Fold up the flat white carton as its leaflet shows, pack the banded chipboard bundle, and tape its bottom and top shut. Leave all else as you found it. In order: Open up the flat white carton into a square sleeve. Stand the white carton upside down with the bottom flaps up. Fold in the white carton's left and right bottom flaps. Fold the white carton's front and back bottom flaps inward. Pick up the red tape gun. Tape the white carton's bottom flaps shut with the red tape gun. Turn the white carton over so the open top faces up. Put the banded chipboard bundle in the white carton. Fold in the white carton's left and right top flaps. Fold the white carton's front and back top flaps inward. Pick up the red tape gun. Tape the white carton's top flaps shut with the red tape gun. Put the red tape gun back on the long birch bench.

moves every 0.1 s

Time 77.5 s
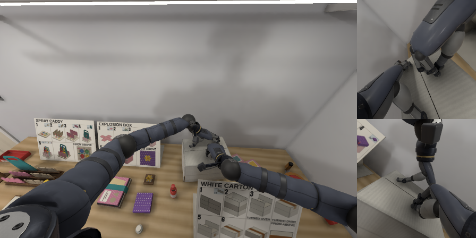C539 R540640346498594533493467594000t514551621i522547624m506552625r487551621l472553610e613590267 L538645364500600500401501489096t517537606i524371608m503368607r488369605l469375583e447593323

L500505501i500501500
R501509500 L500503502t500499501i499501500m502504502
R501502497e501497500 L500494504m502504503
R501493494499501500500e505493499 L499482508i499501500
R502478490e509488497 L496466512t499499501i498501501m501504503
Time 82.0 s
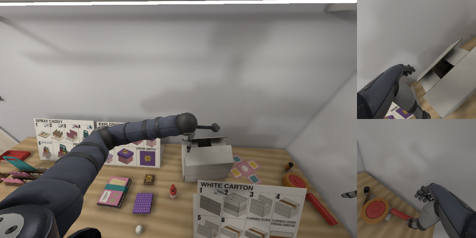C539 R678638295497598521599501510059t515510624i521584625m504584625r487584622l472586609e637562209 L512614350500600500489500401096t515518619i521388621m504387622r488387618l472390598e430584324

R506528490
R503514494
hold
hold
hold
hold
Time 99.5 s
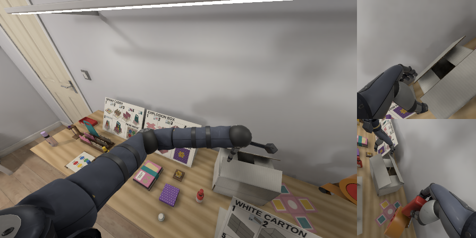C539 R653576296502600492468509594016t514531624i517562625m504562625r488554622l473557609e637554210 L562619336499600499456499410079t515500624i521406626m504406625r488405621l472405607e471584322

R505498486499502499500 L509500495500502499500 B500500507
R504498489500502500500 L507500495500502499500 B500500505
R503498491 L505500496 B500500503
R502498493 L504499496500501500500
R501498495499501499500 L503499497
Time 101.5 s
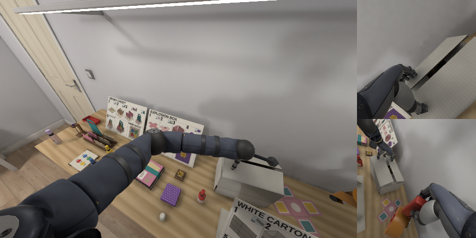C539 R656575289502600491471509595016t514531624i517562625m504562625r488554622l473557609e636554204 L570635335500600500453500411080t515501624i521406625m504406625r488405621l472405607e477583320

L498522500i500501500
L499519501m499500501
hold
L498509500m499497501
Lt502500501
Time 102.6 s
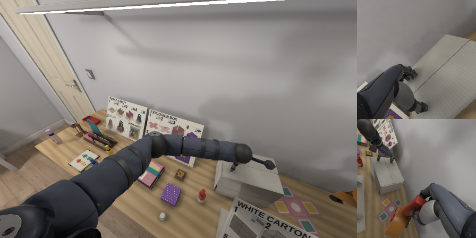C539 R656575289502600491471509595016t514531624i517562625m504562625r488554622l473557609e637554205 L571639335500600500453500412078t514500625i521406625m504408625r488405621l472405607e478586319

Lm499493502
Lm499493501
Lt503502499
hold
Lm499493500
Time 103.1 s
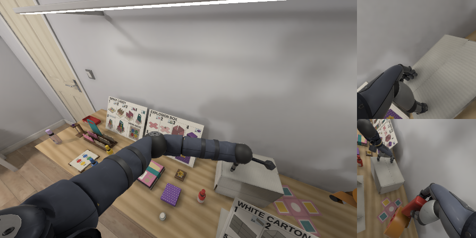C539 R656575289502600491471509595016t514531624i517562625m504562625r488554622l473557609e637554205 L571639335500600501453501412078t515500624i521406625m504407626r488405621l472405607e478586319

hold
R500499503499499500500 Lt503502500
R498498506499496500500
R495496511499491500500 Lt503503500m500494500
R492495516498486500500 L498509501
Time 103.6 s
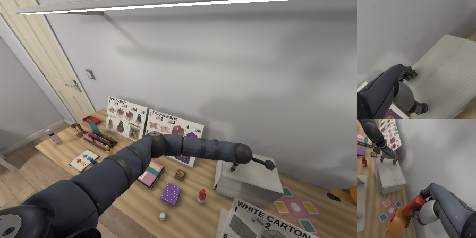C539 R655575291503600491465510593016t514531624i517562625m504562625r488554622l473557609e637554208 L571639335500600501453501412079t515500624i521406625m504405625r488405621l472405607e478586320

R489494520498483499500
R488493521498482499500 Lt503503501
R489493521498482500500
R489493521498481500500
R488494521497481500500
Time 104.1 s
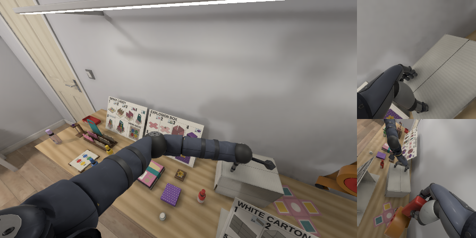C539 R649571301506599489436512576016t514531624i517562625m504562625r488554622l473557609e637553225 L571639335500600500453500412080t516500625i521406625m504405625r488405621l472405607e478586319

R488494520497482499500 Lt501502500i500501500m500498501
R488494520498482499500 Lt500494501i500504501m500502501
R487495518498481500500 Lt500487501i500507501m500504501
R483497517497481499500 Lt500483500i500508500m500505500
R472499519497483496500e493493524 Lt500480500i500509500m500506500
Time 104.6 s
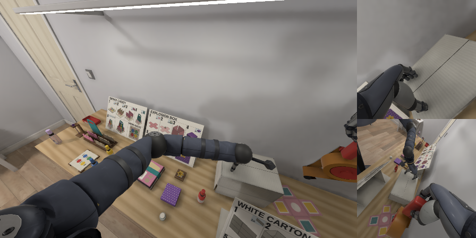C539 R640569312512599488412516545016t514531624i517562625m504562625r488554622l473557609e634550243 L571639335500600500453500412073t515498625i521411626m504407625r488405621l472405607e478586319

R462501521497485493500t506535484m500489495e493495519 Lt501481500
R464502517497487493500e493499515 Lt501487500i500503501m500502501
R473503511498491495500e496499511 Lt501493500i500500501m500499500
R487502506499496498500 Lt501497500i500499500
Rm500491497 Lt500501500i500498500m500498500
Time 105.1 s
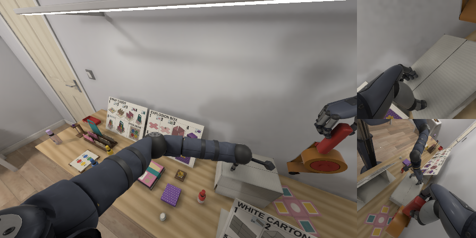C539 R627571317522597488407524529016t515531624i517562625m503561624r488554622l473557609e632550250 L571640335501600500453500412067t515493625i521412626m504409625r488405621l472405607e478586319

Lt501502500i500497500
Lt501503500i500496500
Lt501504499m500498500
Lt501505499i500495499
R501499503t503535484m501492497 Lt501505500
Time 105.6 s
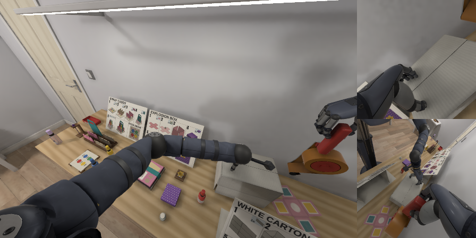C539 R627571317521597488407524529016t515531624i517562625m503561625r488554622l473557609e632550250 L571640335501600500453501412069t514494624i521412626m504407625r488405621l472405607e478586319

R501500504 L498509501500499501500t501505500
hold
Lt500502500
Li500499500
hold
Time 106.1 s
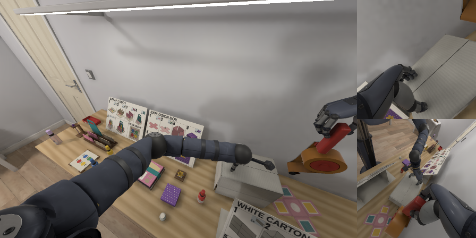C539 R627571318521597488407524529016t515531624i517562625m503561625r488554622l473557609e631550250 L571640335500600500454500411074t515497624i521407625m504409624r488405621l472405607e478586319

R502501501
R505506500500500501500t502535484
R509512500499500504500 Lt500502500
R513518500499500506500
R515521500499500507500
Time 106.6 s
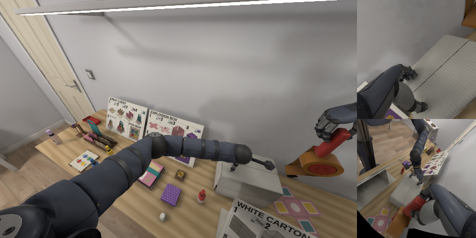C539 R631578318514598487406517529016t514531624i517562625m503561625r488554622l473557609e632552250 L571640335500600500454500411074t515498624i521407625m504410624r488405621l472405607e478586319

R516521499499500507500
R514519499499500505500
R510515500499500504500
R506508501
R503503501500500501500
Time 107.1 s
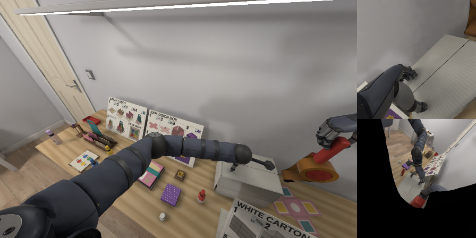C539 R636586317505599486405509529016t514531624i517562625m503561625r488554622l473557609e631556251 L571640335500600500454500411074t515498624i521407625m504410624r488405621l472405607e478586319

hold
hold
hold
hold
R496501499500500503500
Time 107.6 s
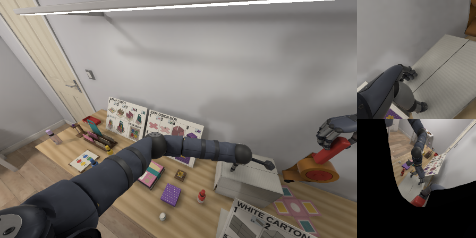C539 R637586317505599486405509529016t514531624i517562625m503561625r488554622l473557609e631556251 L571640335500600500454500411074t515498624i521407625m504410624r488405621l472405607e478586319

R492503498501500507500
R490504499503500511500
R490503500504500515500
R492501501505500516500
R493500503505500516500t502534484m501490495 L498509501
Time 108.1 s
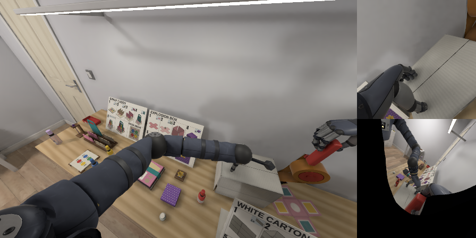C539 R631588316480598493406483529016t513533624i517563626m502563626r488554622l473557609e632561248 L571640335500600500454500411075t514498624i521407625m504410624r488405621l472405607e478586319

R493501504504500515500t503532485i503475489m501488494
R492501504504500513500
R492500504503500509500
R493500504502499506500t503536485i502477491m502492496
R494500504
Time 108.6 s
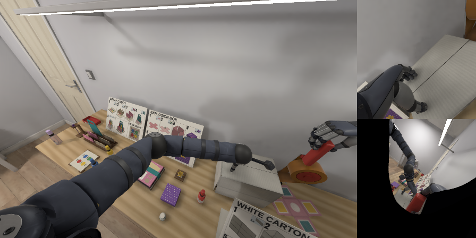C539 R627588317467594497409469528018t513528624i518561625m502560625r488554622l473557609e632564248 L571640335500600500454500411075t514498624i521407625m504410624r488405621l472405607e478586319

R496499503
hold
hold
R497496504501500502500
R496494505500500502500e500495503
R495491506500499501500
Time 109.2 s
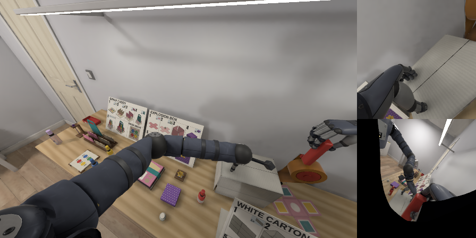C539 R626588318467594496409469528018t513528624i517561625m503560625r488554622l473557609e632563248 L571640335500600500454500411075t514498624i521407625m504410624r488405621l472405607e478586319

R493488507500499500500
R490487508499500497500
R487487508497500492500
R483488508496499489500
R480489508496499487500
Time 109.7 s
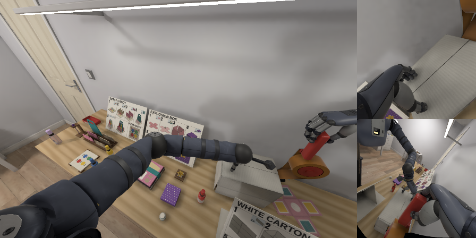C539 R621581321481598491406484529017t512529624i517562625m503561625r488554622l473557609e631559251 L571640335500600500454500411075t514498624i521407625m504410624r488405621l472405607e478586319

R477492509496500487500t504537484m501491496
R475495509497500488500
R474499509497500489500
R475500509497500490500 L497510501
R477502509497500492500e495493509
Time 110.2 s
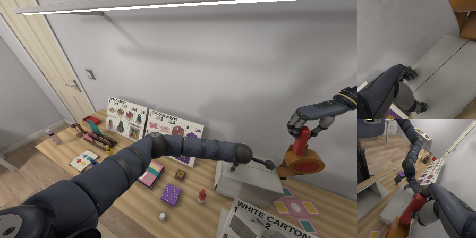C539 R609579324503599484405508529017t511530624i517561625m503562625r488554622l473557609e629556255 L571640335500600500454500411075t514498624i521407625m504410624r488405621l472405607e478586319

R478504509498500493500
R479504508498500494500
R479504508498500494500
R479504508499500495500
R478503509499500496500t506536484m500490496
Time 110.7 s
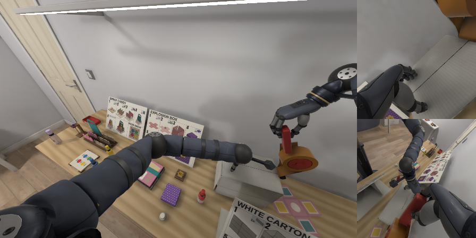C539 R599582327515597481406520529017t511530624i517562625m503562625r488554622l473557609e626554261 L571640335500600500454500411075t514498624i521407625m504410624r488405621l472405607e478586319

R478502509
R477502509
R478502508
R478502508
R479502508
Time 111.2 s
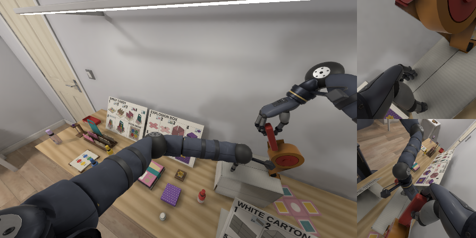C539 R586582331518596480407523528017t511530624i517562625m502562625r488554622l473557609e623554267 L571640335500600500454500411075t515498624i521407625m504410624r488405621l472405607e478586319

R479502508e493498510
R483501508e494498508
R488501506e496498506
R494501504
Rt507536484
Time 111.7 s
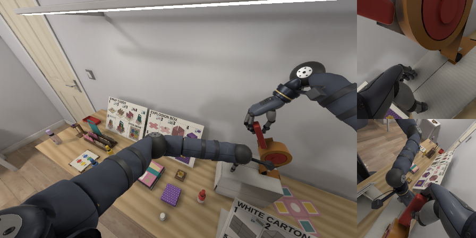C539 R578583334518596480407523528017t511530624i517562625m502562625r488554622l473557609e620554271 L571641335501600500454500411075t515498624i521407625m505410624r488405621l472405607e478586319

hold
hold
L499496497500499501500
L497491492t500496500i500504500m499504501r500505500l500504502
L496486482501504499500i500505500m500505501l500505502
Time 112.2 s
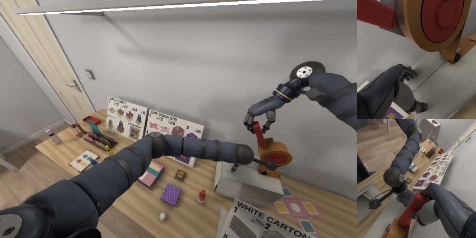C539 R577583334518596480407523528017t512530624i517562625m502562625r488554622l473557609e619553270 L570638333500600500454499411075t515498625i521407625m504408625r488406621l472406607e478586319

L493484471502510498500i500505500m500505500r500506500
L492483464503514498500t500496500i500505500m500505500r500505500l500506501e487495507
L492485464504515498500t500496500i500505500m500505500r499505500e488494507
L494489469503516498500t500496500i500505500m500505500r499505500l500504500e489496505
L497493475502516498500t500496500i500505500m500505500r500505500l500503500e490497504
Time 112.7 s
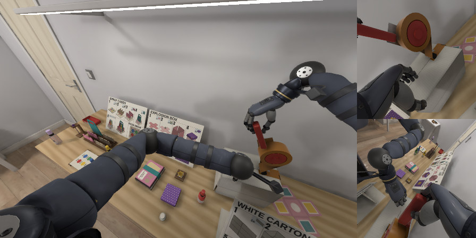C539 R578583334518596480407523528017t512530624i517562625m502562625r488554622l473557609e619554270 L566631316504600505434507425060t515492624i521416625m504417625r487415621l472415610e471584322

L500495480501516499500t500496500i500505500m500505500r500505500l500504500
L500497485501515499500t500496500i500505500m500505500r500505500l500504500
L501499489500513499500t500496500i500505500m500505500r500505500l500503500
L501500492500509499500t500496500i500505500m500505500r500505500l500503500
Lt500496500i500505500m500505500r500505500l500504500
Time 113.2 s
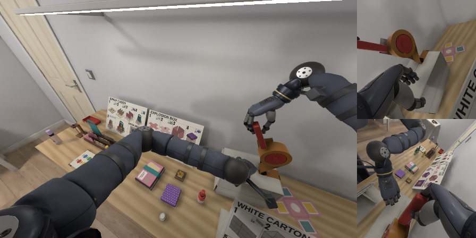C539 R578583334518596480407523528017t512530624i517562625m502562625r488554622l473557609e620554270 L567629308508600506418510444046t515486624i521424625m504425625r487423621l472420610e468583324

L500500499500501500500t500496500i500505500m500505500r500505500
Lt500496500i500505500m500505500r500505500l500503500
Lt500495500i500505500m500505500r500505500l500504500
Lt500495500i500505500m500505500r500505500
Lt500495500i500505500m500505500r500505500l500504500
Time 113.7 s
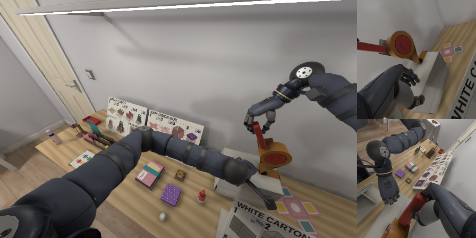C539 R578583334518596480407523528017t512530624i517562625m502562625r488554622l473557609e619554270 L567629308508600506417510445032t515479625i521431625m504433625r487431621l472426610e468583324

Lt500495500i500505500m500505500r500505500l500504500
Rt508536484 Lt500495500i500505500m500505500r500504500l500504500
Lt500495500i500505500m500505500r500505500l500505500
Lt500495500i500505500m500505500r500505500l500505500
Lt500495500i500505500m500505500r500505500l500506500
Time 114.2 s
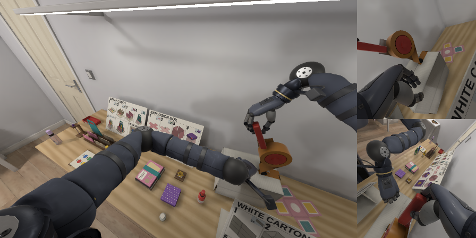C539 R578583334518596480407523528017t513529624i517562625m502561625r488554622l473557609e619554270 L567629308508600505417510445017t515472625i521439626m504441626r487438621l472433610e467583324

R500501500 Lt500495500i500506500m500506500r500505500l500506500
R495501501 L501500500t500495500i500506500m500506500r500505500l500506500
R489501503 Lt500495500i500506500m500506500r500505500l500506500
R483501506 L502501500t500495500i500505500r500505500l500506500
R478501507 L502501500t500494500r500505500l500506500
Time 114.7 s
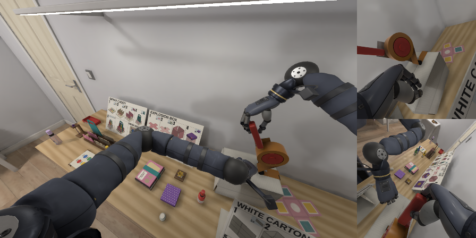C539 R573583335518596479407523528017t514529624i517562625m502561625r488554622l473557609e617554272 L567629308508600505417510445001t515464625i521447626m504449626r487446622l472443610e468583324

R476501508 L502501499t500494500r500503500
R476501507 L503501499t500494500
R477500507t505537484m501491496 L505501499t500491497i500506498m500502499
R477500507 L507501499t501485494i500509496m500503498
R476501507 L509502499t502482492i499511495m500505497
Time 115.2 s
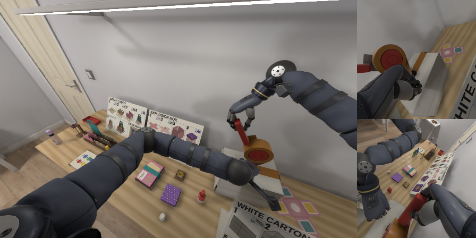C539 R562583339518596479407524528017t513529624i517562625m502561625r488554622l473557609e611554279 L569630307508600505417510445000t515458624i521449626m504450625r487449622l472447610e470584323

R476501507501500501500 L511503500t504474487i498516493m501507496
R477501507e489497509 L512504503t505467481i497521490m501509495
R477500507 L514505505
R477500507 L516507507
R478501507 L517509508
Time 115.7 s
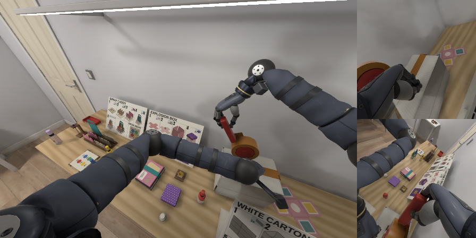C539 R548583343519596479407524528017t513529624i517562625m502561625r488554622l473557609e603552285 L577633309508600505417509445000t514453622i522449626m504451625r487449622l472447610e476585320

R481501506 L516510510
R485500505 L514511511e509500496
R492500503 L511513511e507502496
L509513511e504511493
L508514511e502517491
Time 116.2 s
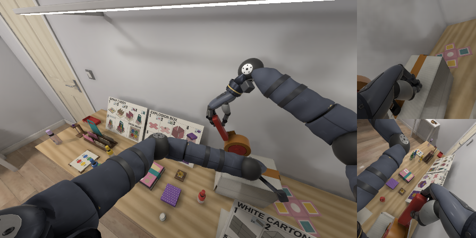C539 R542583345519596479407524528017t513529624i517562625m502561625r488554622l473557609e599552288 L584639315508600505417509445000t514453622i522449626m504451625r487449622l472447610e481587317

L507514511
L505512509
L503514507t504480490i498513494m500505497
L502514505
hold
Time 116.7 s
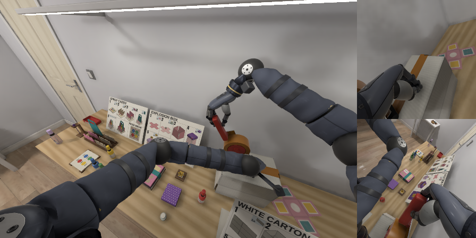C539 R542583345519596480407524528017t513530624i517562625m502561625r488554622l473557609e600552289 L587641319509599506417511445000t514453622i523452625m503452624r487449622l472447610e483590316

Li497511494
R503502502 Lt506471483i496516491m502507496
hold
L500513501
L499512501
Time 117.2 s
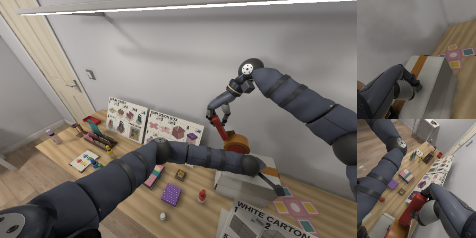C539 R541583345518596480407523528017t513530624i517562625m502561625r488554622l473557609e600552289 L587641319509599506417511445000t514451622i522453624m505451624r487449622l472447610e483589316

L499511502m500509496
hold
hold
R499503503
R495503504
R490503505499500501500 L499510502
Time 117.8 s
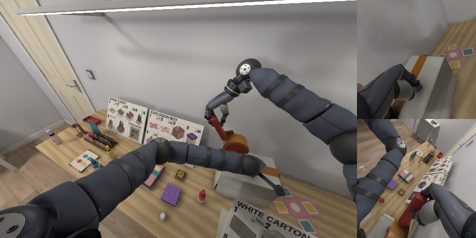C539 R540583345518596480407524528017t513529624i517562625m502561625r488554622l473557609e598552290 L587641319509599506417511445000t514452622i522453624m505451624r487449622l472447610e483589316

R488502505499500499500
R492501504497501493500
R496500503496500488500
R497499502495500486500e476483510
R498499502495500485500
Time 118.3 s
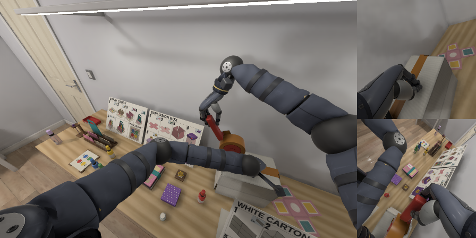C539 R536583346534591474412540526016t513530624i517562625m502561625r488554622l473557609e588547294 L587641319509599506417511445000t514451622i522453624m505451624r487449622l472447610e483589315

R498499502496500484500t505535484
R496500503496500484500
R491499505496500487500
R487500506497500491500
R488505505
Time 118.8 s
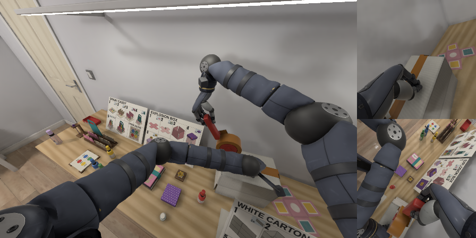C539 R532583347554578468425562523016t513530624i517561625m502561625r488554622l473557609e573543298 L587641319509599506417511445000t514451621i522453624m505451624r487449622l472447610e483589315

R493511503e489498502
R499512502e495496501 L499511502
R501509502e499499500 Li497516492
Re499499501
R502503502
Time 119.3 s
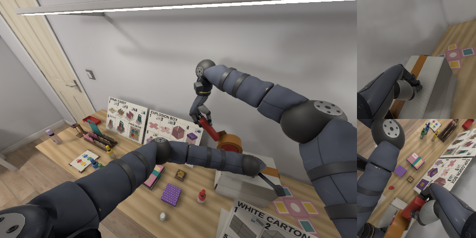C539 R530587348555577468425563523016t513531624i517561625m502562625r488554622l473557609e570542299 L587641319509599506417511445000t514451621i522453624m505451624r487449622l472447610e483589316

R503502501t504534485
R503502501
R502501502500500499500
R502501502
R501500502
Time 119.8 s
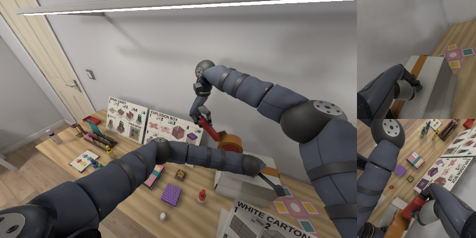C539 R530587348556576468426563523016t513531624i517561625m502562625r488554622l473557609e570542299 L587641319509599506417511445000t514451621i522453624m505451624r487449622l472447610e483589316

R498497504
R494495506
R493498506 L499511502
R494503505
R498504504
